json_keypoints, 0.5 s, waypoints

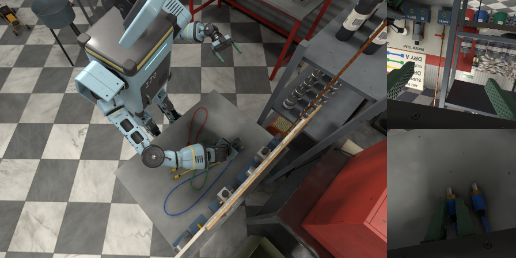R 575 -44 24, 19 66 -73, 96 -28 -1, 14. L 350 354 234, 86 -48 -15, 50 87 7, 110. Base. Camera 607 -501 1096, -23 37 -90, 87 48 -3
{"right": {"points": [553.0, -122.4, 111.6, 558.9, -38.9, 23.9, 591.7, -48.6, 23.6]}, "left": {"points": [246.3, 411.4, 251.4, 382.1, 409.8, 238.7, 317.7, 297.3, 229.0]}, "base": [0.0, 0.0, 0.000]}

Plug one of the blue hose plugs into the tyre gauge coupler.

{"right": {"points": [514.1, -182.6, 174.9, 549.0, -108.2, 86.9, 566.0, -118.9, 86.9]}, "left": {"points": [246.1, 411.3, 251.7, 381.9, 409.7, 239.1, 317.5, 297.2, 229.3]}, "base": [-0.1, -0.1, 0.000]}
